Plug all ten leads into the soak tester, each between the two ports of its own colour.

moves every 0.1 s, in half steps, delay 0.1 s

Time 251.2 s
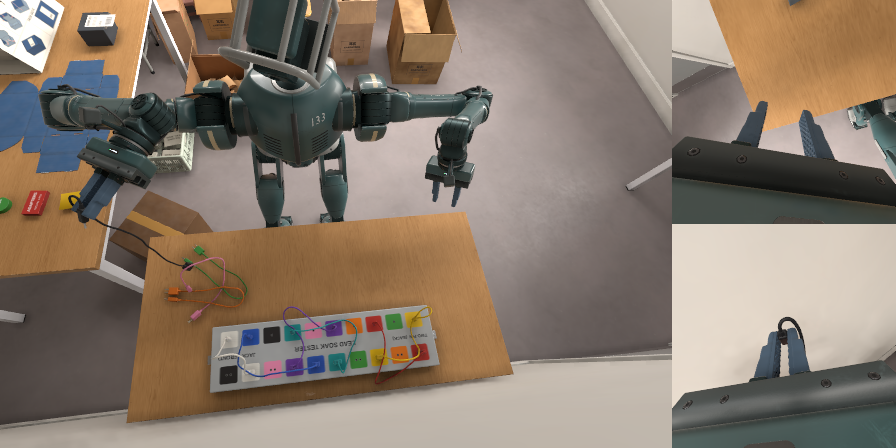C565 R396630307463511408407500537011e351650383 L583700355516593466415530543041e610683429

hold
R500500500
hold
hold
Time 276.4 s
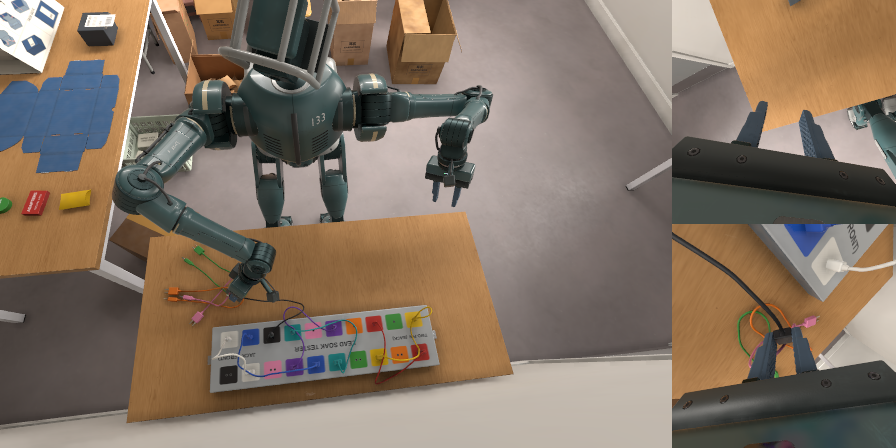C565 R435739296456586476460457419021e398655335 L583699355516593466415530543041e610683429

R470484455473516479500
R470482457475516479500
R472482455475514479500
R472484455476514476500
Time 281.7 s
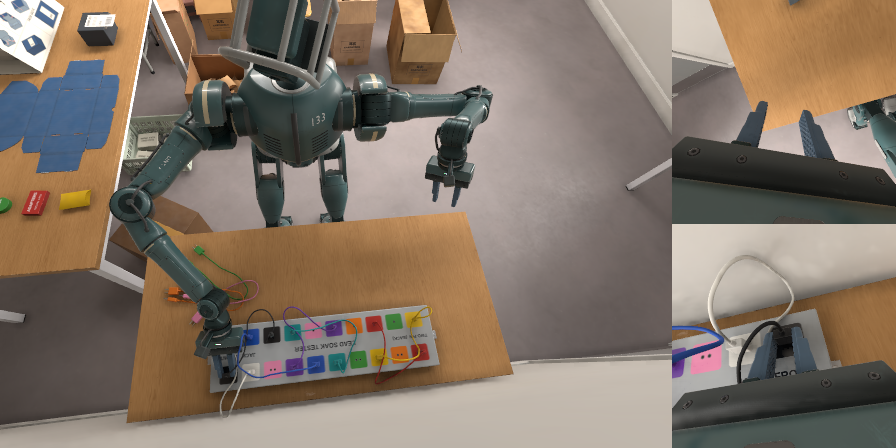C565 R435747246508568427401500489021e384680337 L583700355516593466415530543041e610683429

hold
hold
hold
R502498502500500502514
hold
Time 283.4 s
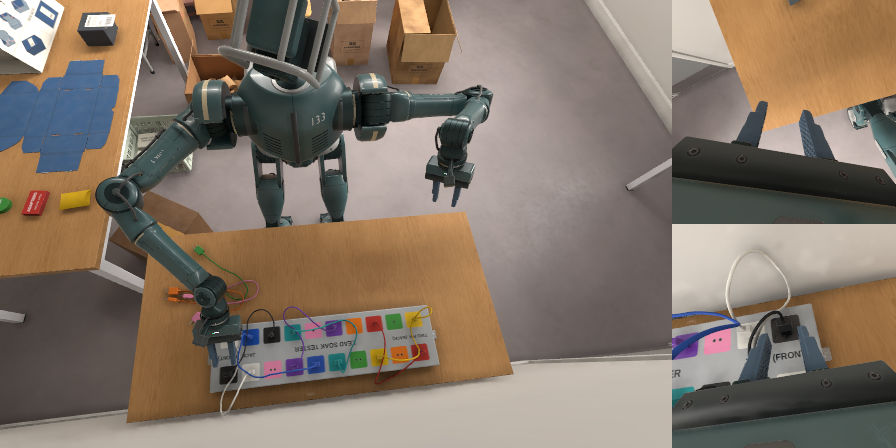C565 R434740253507570429401495485035e380674340 L583700355516593466415530543041e610683429

R497480523506476527500
R497480523506476529500e503464503
R497482523506476529500e501464506
R494482522506476527500e498466509
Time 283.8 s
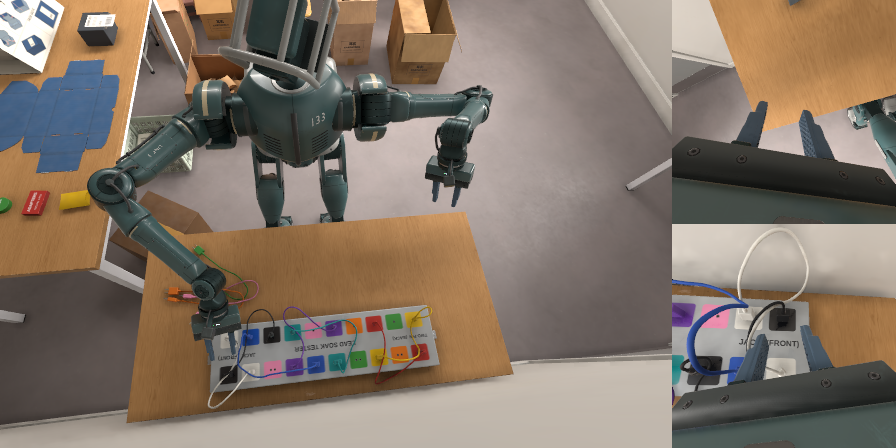C565 R434735258504574433408476468042e379667341 L583700355516593466415530543041e610683429

R491484524505474525500e496472509
R489484525508474527500e494476510
R487486525508476527500e490486510
R485490524508474527500e484498512
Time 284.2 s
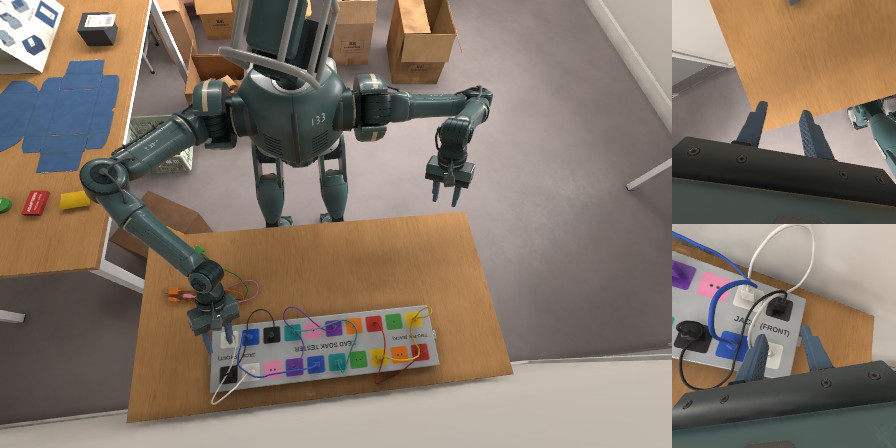C565 R431732263502578437423461450042e378661343 L583699355516593466415530543041e610683429

R485494524507474525500e484498512
R483496524509474525500
R480496523509474525500
R478498521509472525500
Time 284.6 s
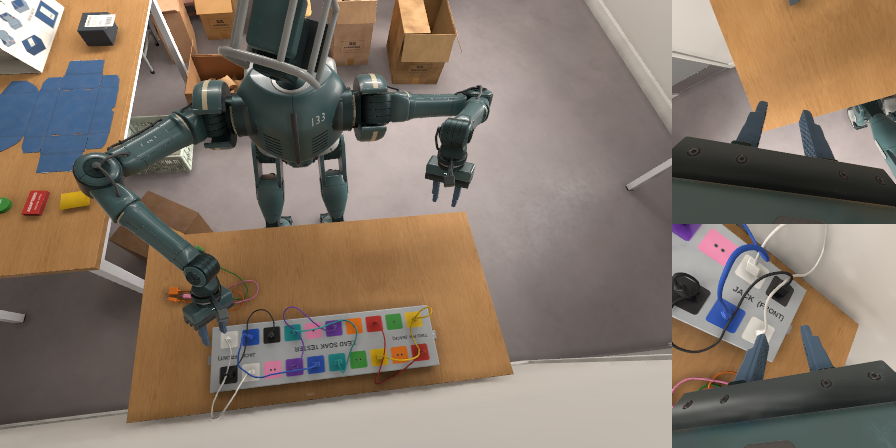C565 R428730269499581442443452434042e375660345 L583699355516593466415530543041e610683429

R478502519509472525500e482508512
R478504519509472523500e480512512
R476506520509472523500
R476504520509472523500
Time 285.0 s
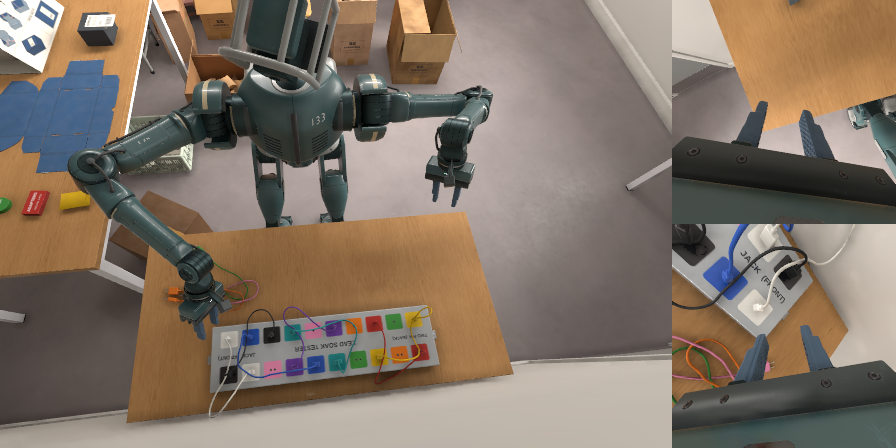C565 R423731273496584447468448421042e371660348 L583700355516593466415530543041e610683429

R475506518509472523500
R477506517509472523500e488508509
R478508519511472522500e486514509
R476508520511472522500
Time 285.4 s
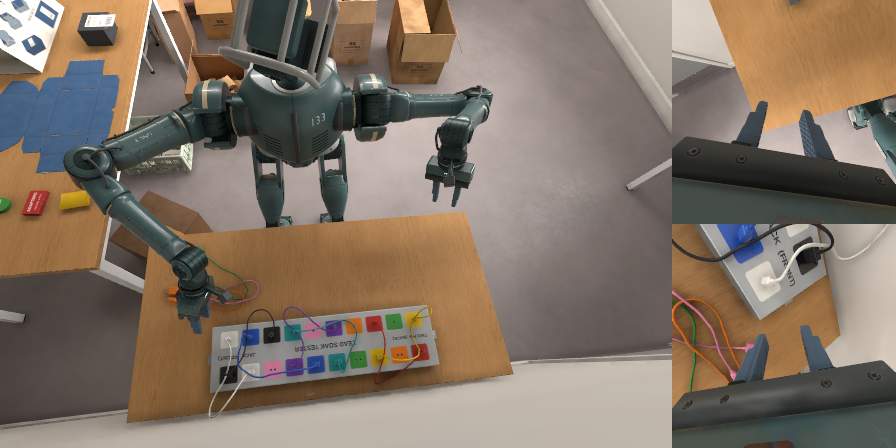C565 R418732277493587451494451413042e368660351 L583700355516593466415530543041e610683429

R477508517511470520500
R477510517512470520500
R477514517512470520500
R479516517512470520500e489514506
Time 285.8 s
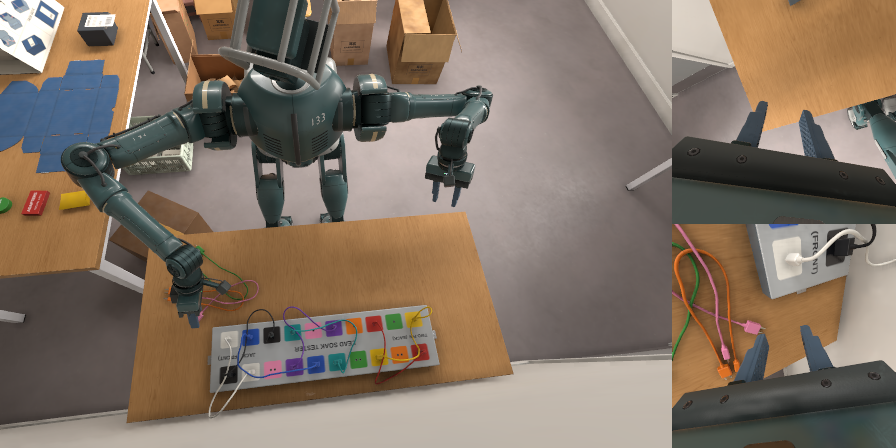C565 R413734281490590457521460411042e366661353 L583700355516593466415530543041e610683429

R481518514512470518500e491518504
R481520514512470518500
R483522514512470518500
R486524511512470518500
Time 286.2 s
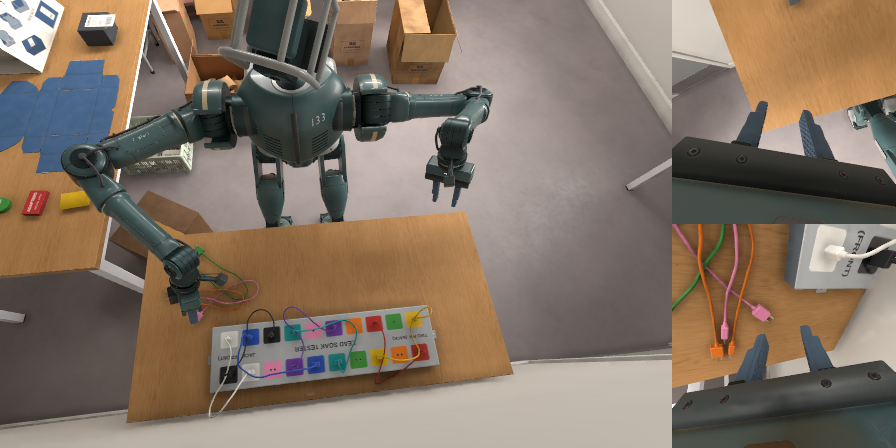C565 R408738285486592462546472416042e364663354 L583700355516593466415530543041e610683429

R488526509512470518500
R491528506514470515500e501520494
R495526505514470515500
R495526503514468515500
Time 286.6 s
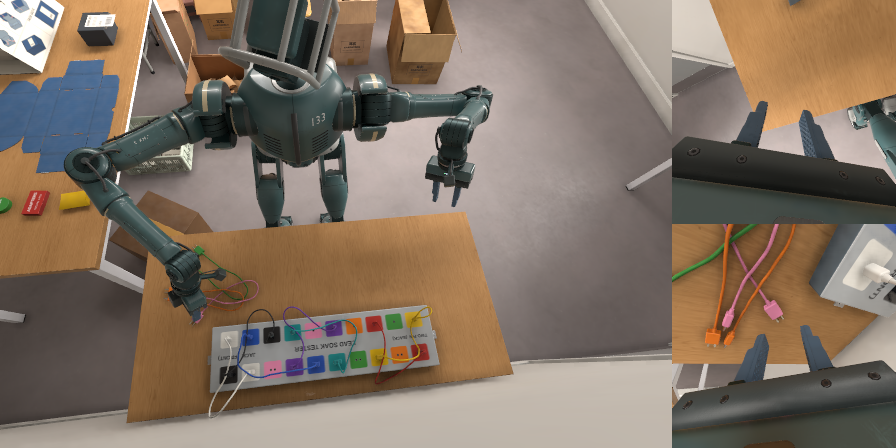C565 R406744286483593467567487427042e364665353 L583700355516593466415530543041e610683429

R498520500513472514500
R500514500510478510500
R500506502506486507500
R500502500
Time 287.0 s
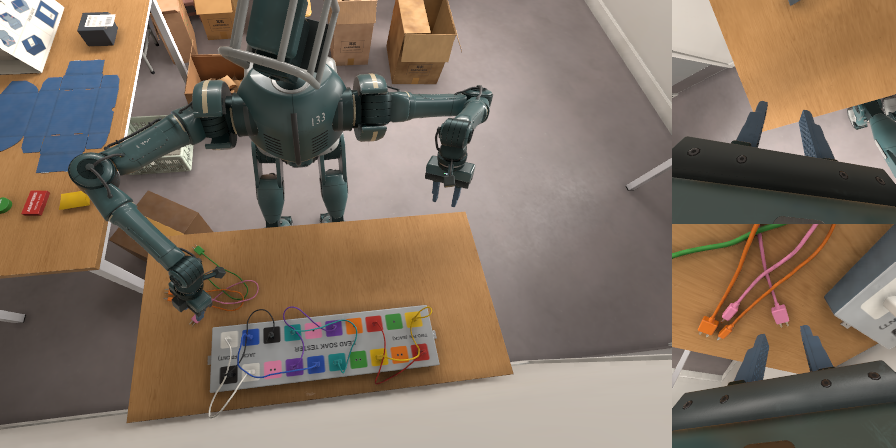C565 R406747287481594472580498440042e366667351 L583700355516593466415530543041e610683429

hold
R500500500
hold
R498504498498500502500
R497512497491500506500
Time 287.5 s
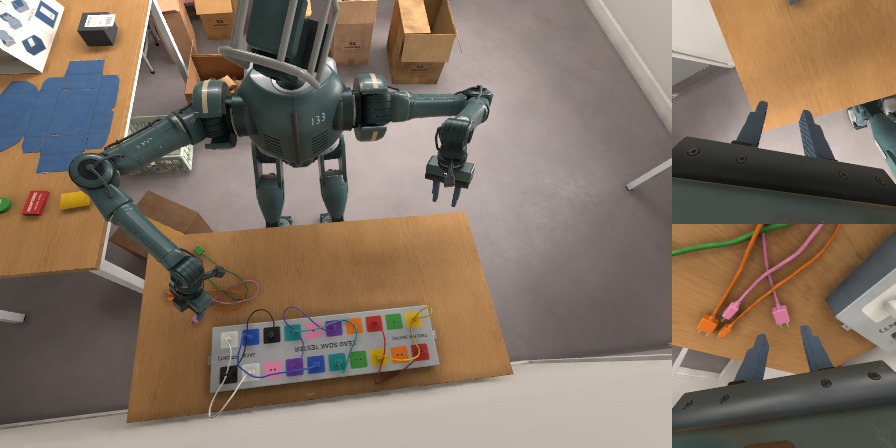C565 R406748287480594472581500442042e367667350 L583700355516593466415530543041e610683429

R497522495484498510500
R495532495477498515500e503530493
R495536495473498518500e504540491
R495536495471498518500e510530488
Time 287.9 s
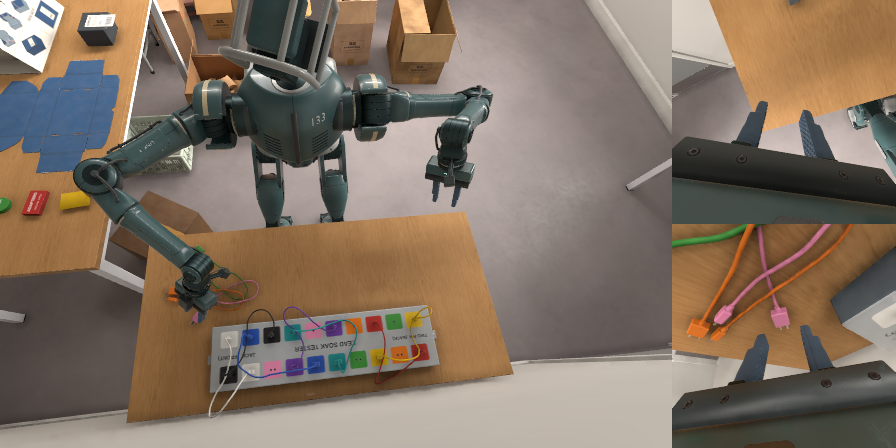C565 R405753286472587459582500443042e367670349 L583700355516593466415530543041e610683429

R497532497475498518500e515522484 L500500500
R502528498481498514500
R502520498488498509500
R500514500
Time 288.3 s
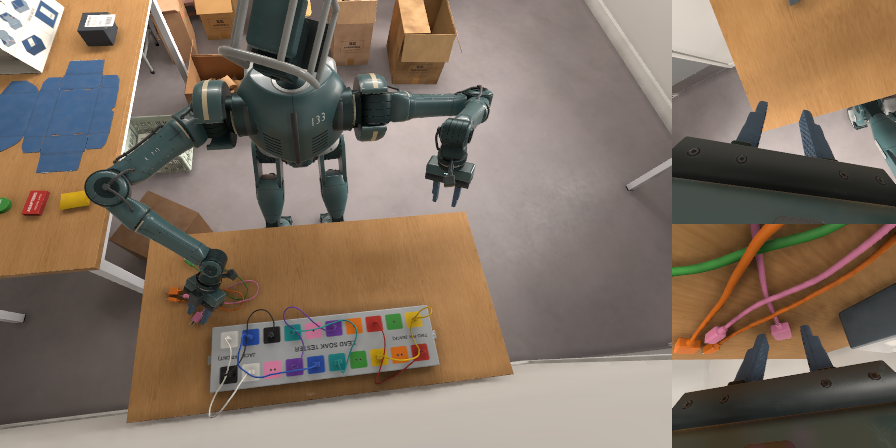C565 R404760285463575445583500444042e370676346 L583699355516593466415530543041e610683429

hold
hold
R500504500500500500460
R500504500500500500460
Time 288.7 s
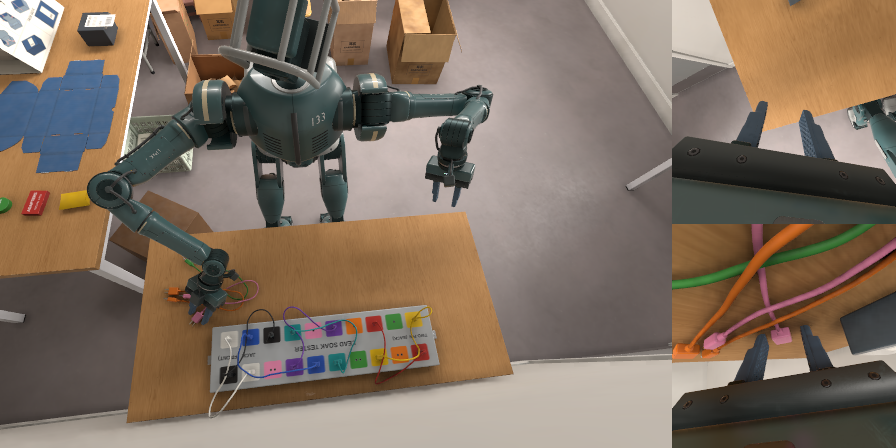C565 R404761285463574444583500445041e371677346 L583699355516593466415530543041e610683429

R502502498500500498463
hold
hold
hold
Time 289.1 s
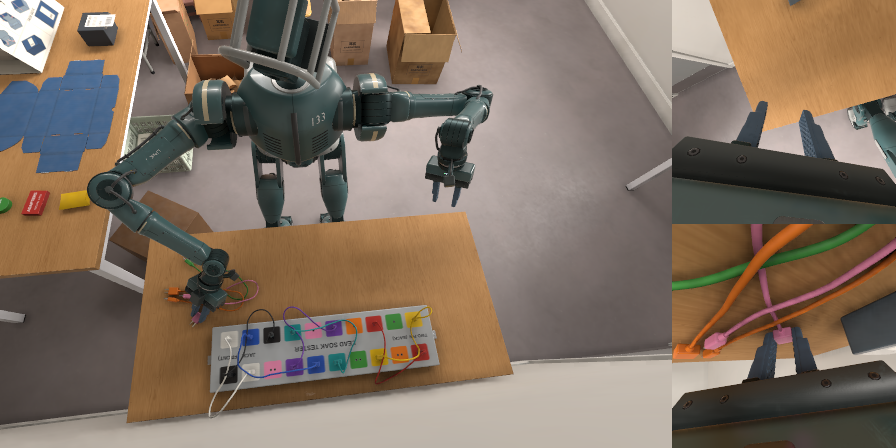C565 R404761285463574444583500444021e371677346 L583699355516593466415530543041e610683429

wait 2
R500494500
R500482500
R502462500498502492500
R506448501495504485500
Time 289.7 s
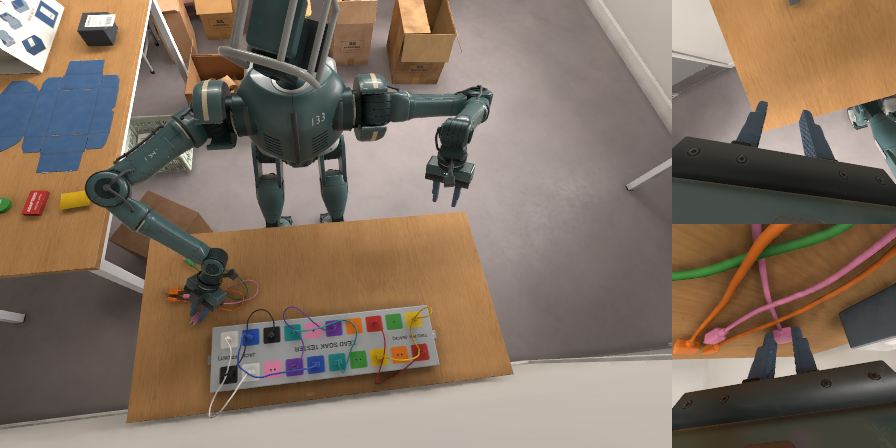C565 R404758285463574444583499444021e370676346 L583700354516593466415530543041e610683429

R509444504493506475500
R513444505489506468500
R516446507488508466500
R520448506490508465500
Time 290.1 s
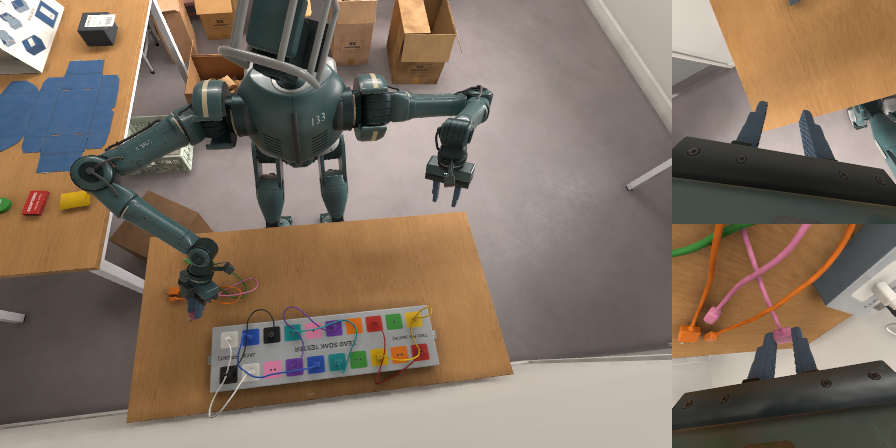C565 R407746286476577440578479441021e363673353 L583699355516593466415530543041e610683429

R522448508492510463500
R524450509492510463500
R526450509492508463500
R528452508492508465500
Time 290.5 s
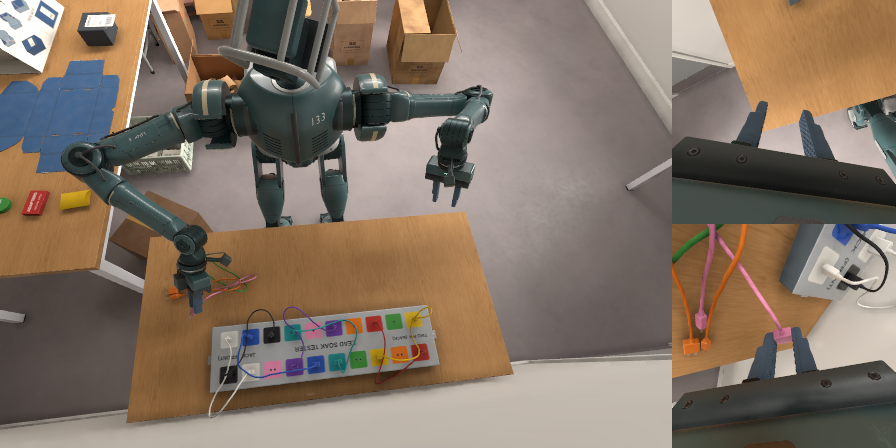C565 R412735288493577437564455438021e356672362 L583699355516593466415530543041e610683429

R528454508494508464500
R529454510494508464500
R529452510496508462500
R531452510496508462500
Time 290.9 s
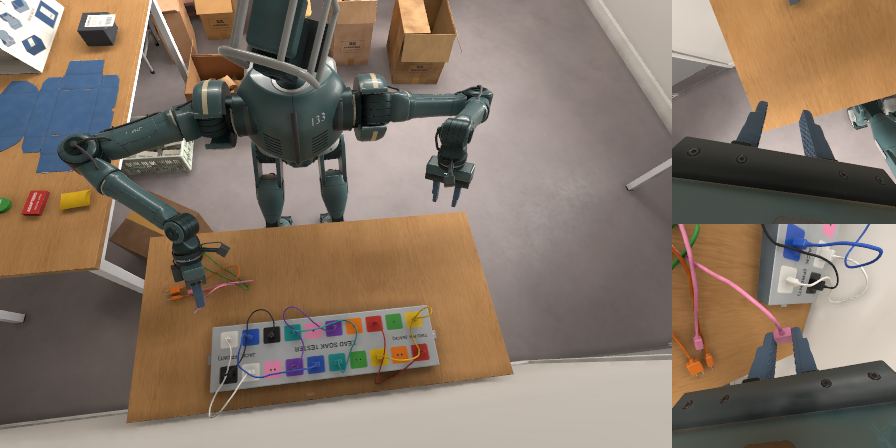C565 R417726289507574434548439437021e352672368 L583699355516593466415530543041e610683429

R531454510498506462500e491492523
R531454510498506464500e490494521
R531452510498506464500
R531454510500506461500
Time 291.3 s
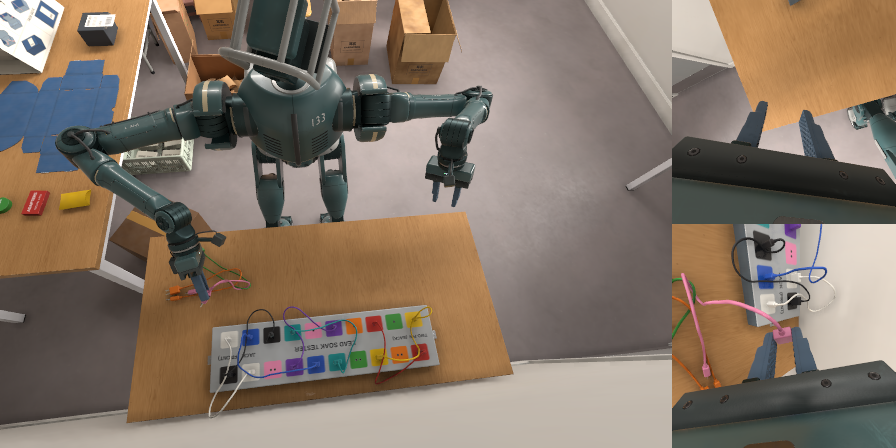C565 R425714292526568431522426436021e350671373 L583699355516593466415530543041e610683429

R531454510500506461500
R531452510500506463500
R531452510502504463500
R531454510502504463500
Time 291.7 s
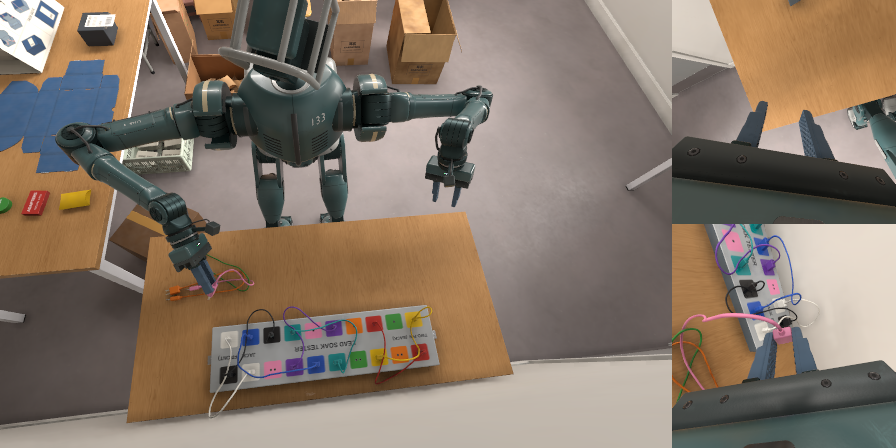C565 R431705294539560430500424435021e348672376 L583699355516593466415530543041e610683429

R529454510502504463500
R529454510504504462500
R531454512504502462500
R531454512504502460500
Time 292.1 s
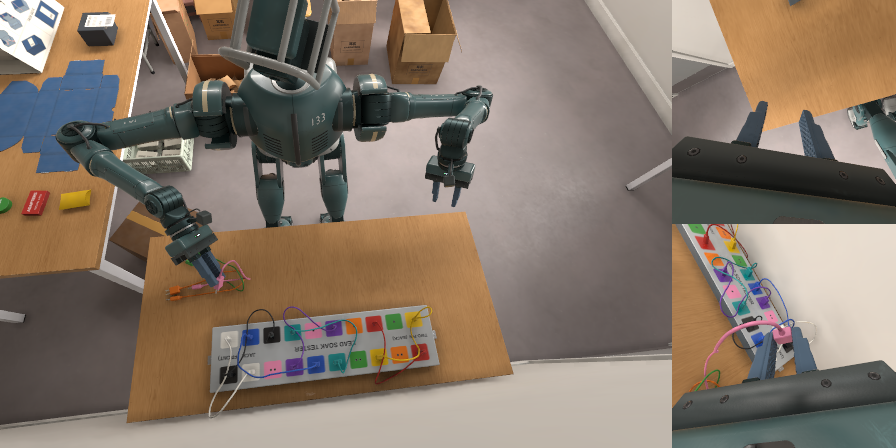C565 R438693296553547430474430433021e348672378 L583699355516593466415530543041e610683429

R531454510506502462500
R530452508506500462500
R531452510506498462500
R531454512506498462500e502494498
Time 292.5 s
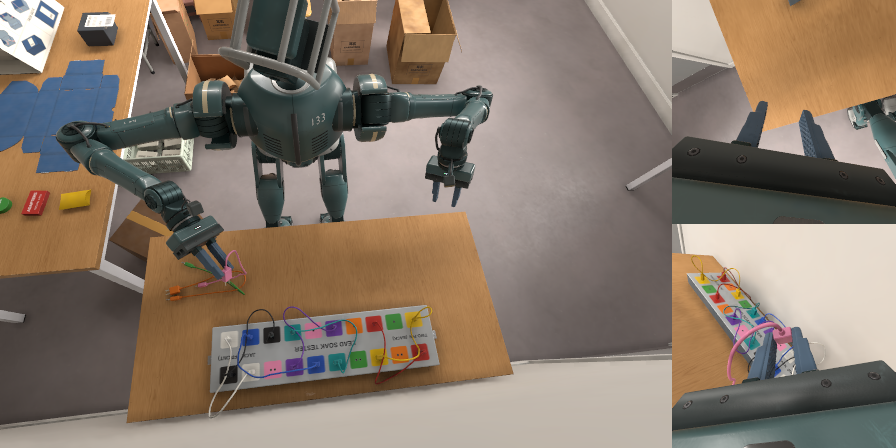C565 R445683298565533431455444431021e348673378 L583700355516593466415530543041e610683429

R531452510506498462500
R531452510506498462500
R531454510508496463500
R531452510508496463500
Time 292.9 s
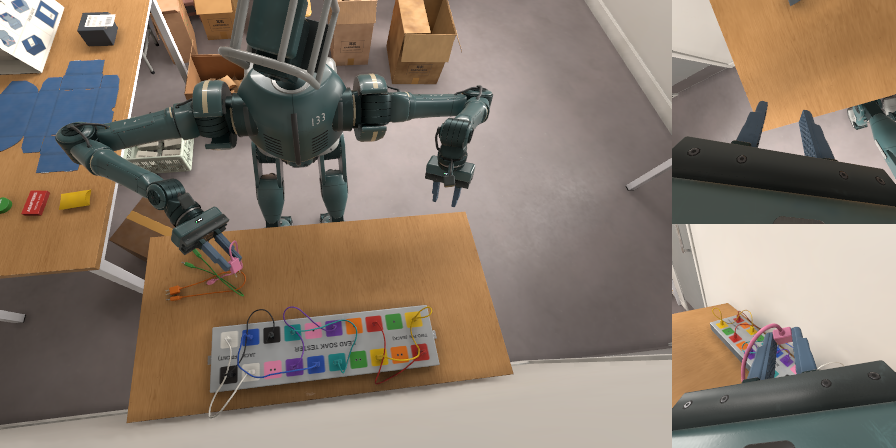C565 R452672301573517433442462428021e348672377 L583699355516593466415530543041e610683429

R531452510508496461500
R529454510508494461500
R524460509508494463500
R520466508508492463500
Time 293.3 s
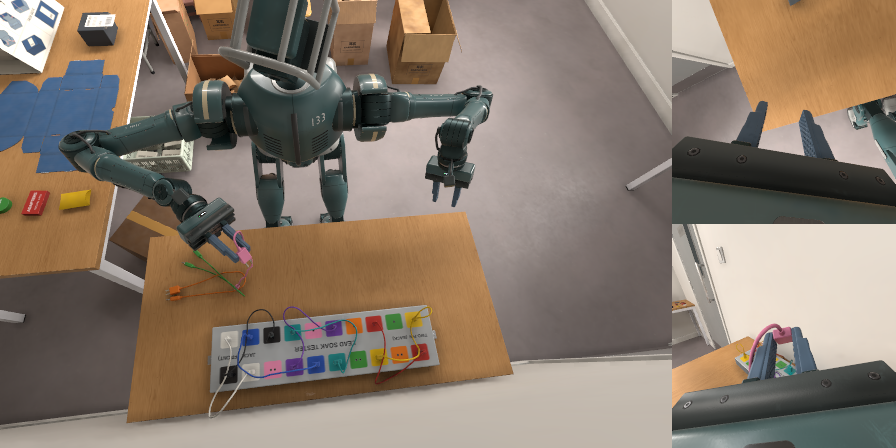C565 R458662303578500437438484423021e350674372 L583699355516593466415530543041e610683429

R513476505506494470500
R508484500506496478500e507536486
Re506526490
R500498500501498496500
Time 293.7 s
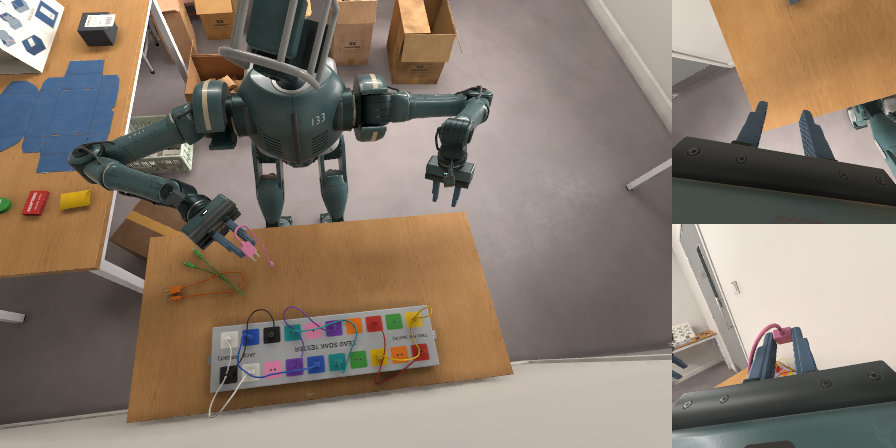C565 R461658304579488440439500421021e352681369 L583700355516593466415530543041e610683429

hold
hold
hold
hold
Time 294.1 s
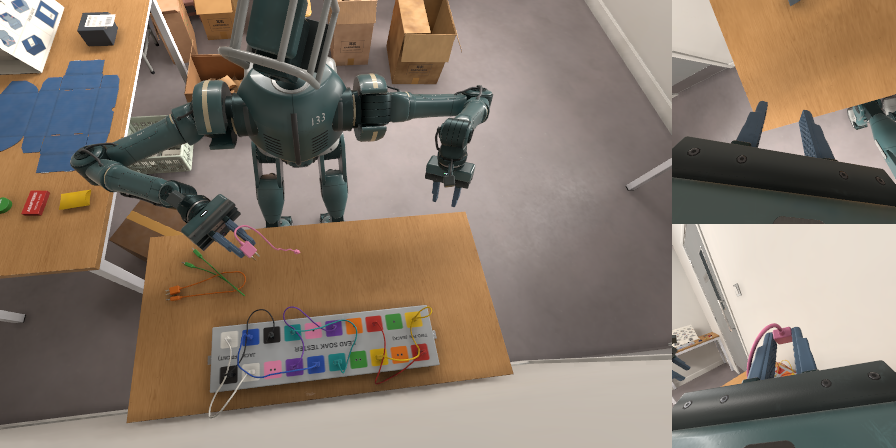C565 R461658304579487440440500420021e352683368 L583699355516593466415530543041e610683429

hold
hold
hold
hold
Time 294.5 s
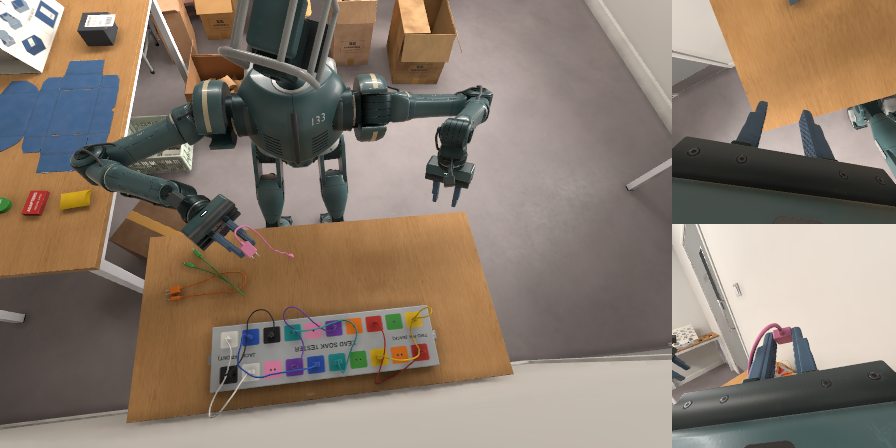C565 R461658304579487440440500420021e352683368 L583699355516593466415530543041e610683429

hold
hold
hold
hold
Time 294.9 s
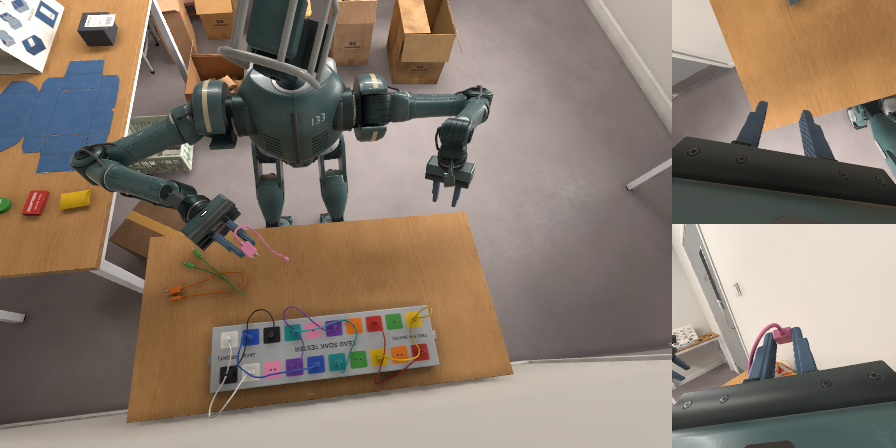C565 R461658304579487440440500420021e352683368 L583699355516593466415530543041e610683429

hold
hold
hold
hold
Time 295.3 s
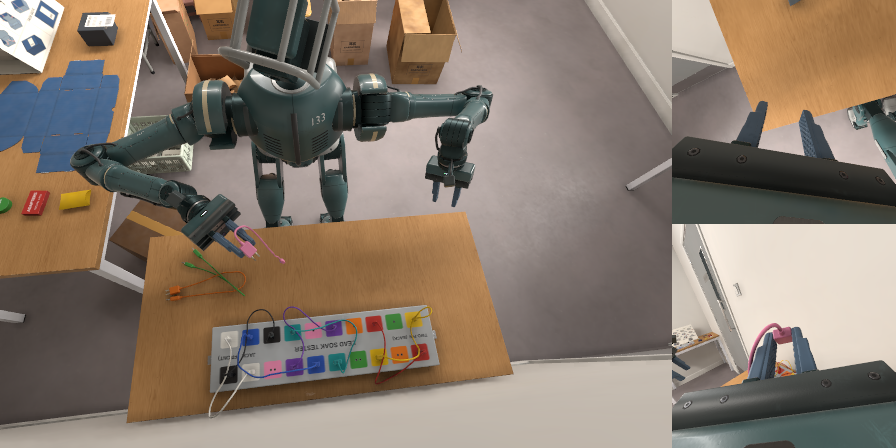C565 R461658304579487440440500420021e352683368 L583699355516593466415530543041e610683429

hold
hold
hold
hold
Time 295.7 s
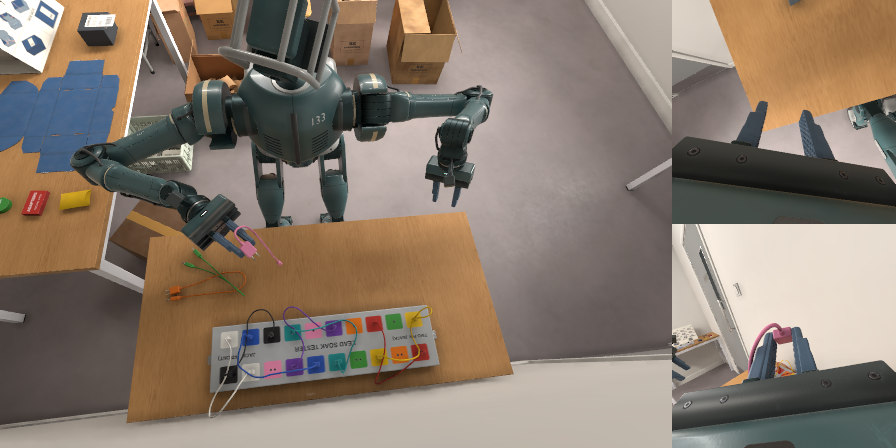C565 R461658304579487440440500420021e352683368 L583699355516593466415530543041e610683429

hold
hold
hold
hold
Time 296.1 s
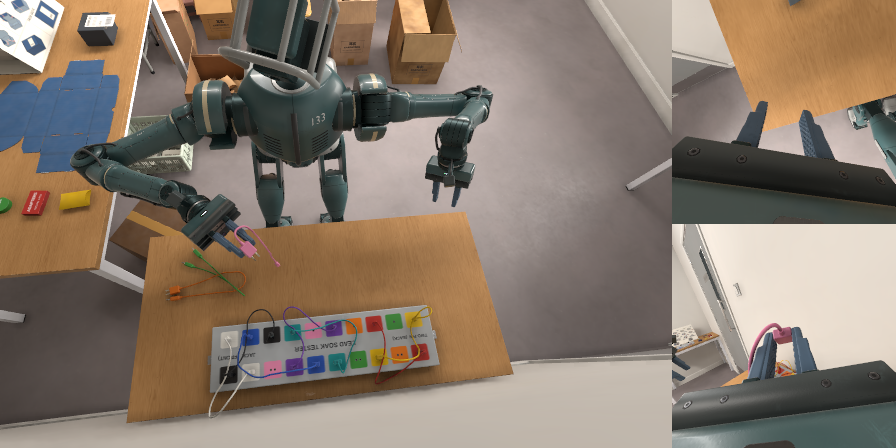C565 R461658304579487440440500420021e352683368 L583699355516593466415530543041e610683429

hold
hold
hold
hold
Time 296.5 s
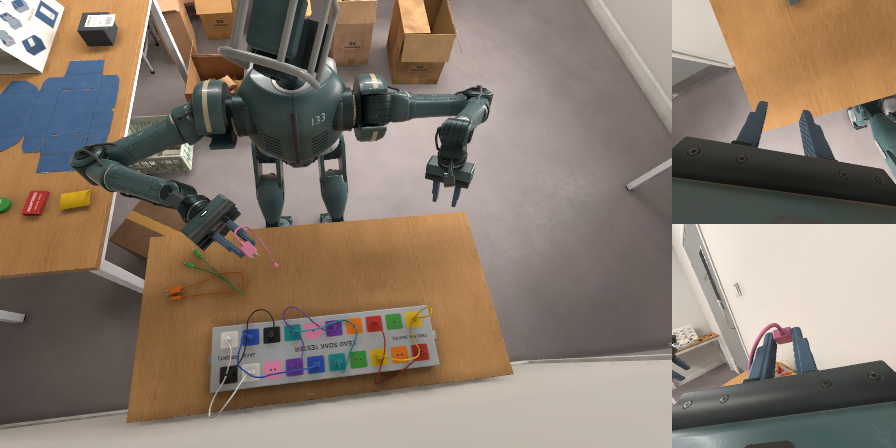C565 R461658304579487440440500420021e352683368 L583699355516593466415530543041e610683429

hold
hold
hold
hold
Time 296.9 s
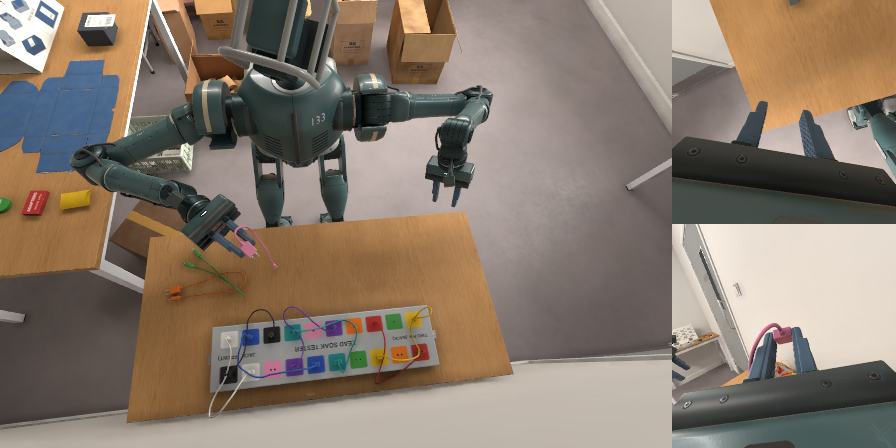C565 R461658304579487440440500420021e352683368 L583699355516593466415530543041e610683429

hold
hold
hold
hold
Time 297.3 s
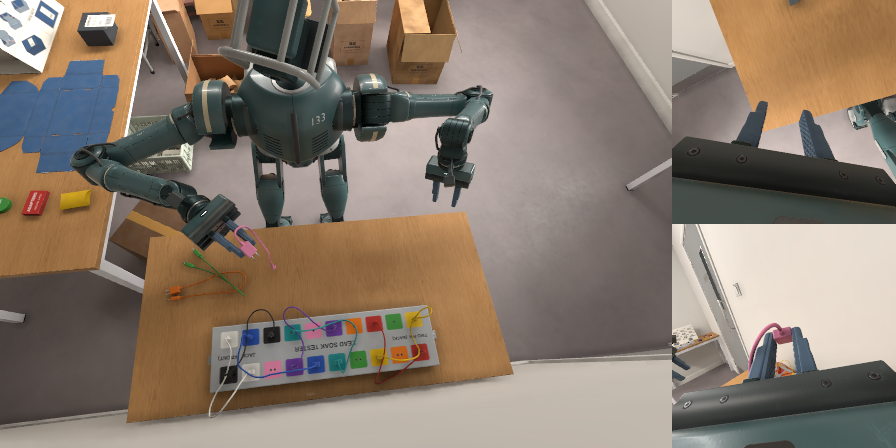C565 R461658304579487440440500420021e352683368 L583699355516593466415530543041e610683429

hold
hold
hold
hold
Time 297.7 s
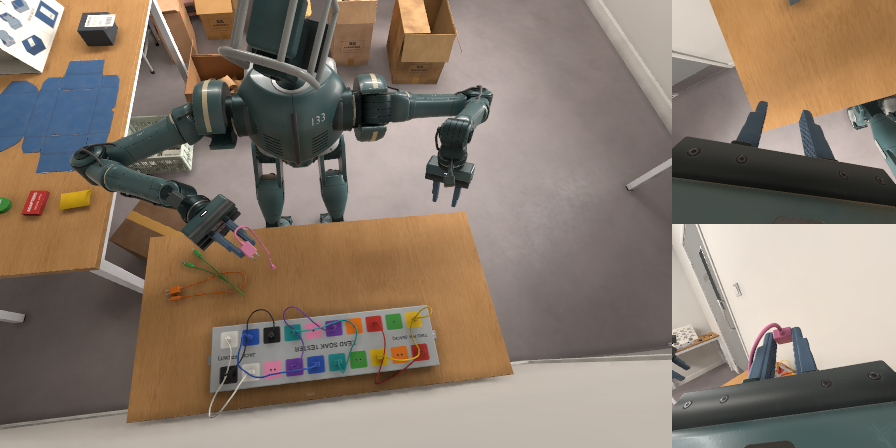C565 R461658304579487440440500420021e352683368 L583699355516593466415530543041e610683429

hold
hold
hold
hold
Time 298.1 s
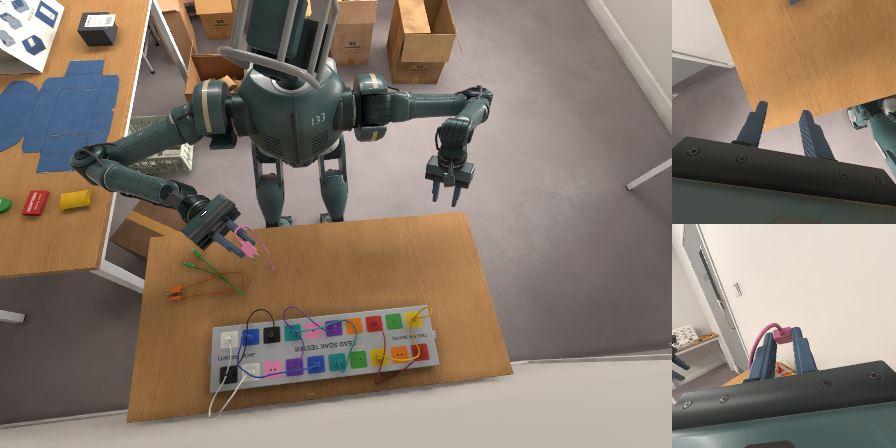C565 R461658304579487440440500420021e352683368 L583699355516593466415530543041e610683429

hold
hold
R501510494505502503500
R502526483514504507500
R503548469521508514500
